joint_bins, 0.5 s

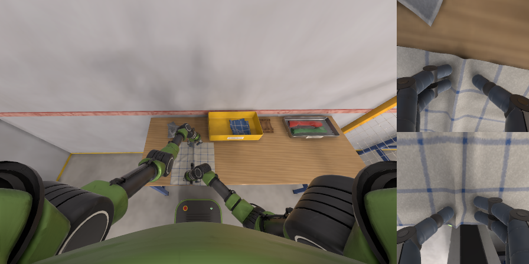R joints -41 -10 87 36 -57 114, 302 40 16, 1 -3 -100, 6 -100 3, 27, tips 0 -21 144, 12 23 146, -12 23 146. L joints -14 29 36 43 -59 87, 579 28 16, 0 3 -100, 7 -100 -2, 28, tips 0 22 144, 12 -23 146, -12 -23 146. Torso joints 837. Base. Head 0 58. Camera 100 0 978, 53 0 -85, 0 -100 0

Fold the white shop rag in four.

128 128 128 128 128 128 23 128 140 125 128 120 126 128 120 126 128 127 130 128 128 129 5 128 113 124 128 139 125 128 139 125 128 128 128 128 128 128
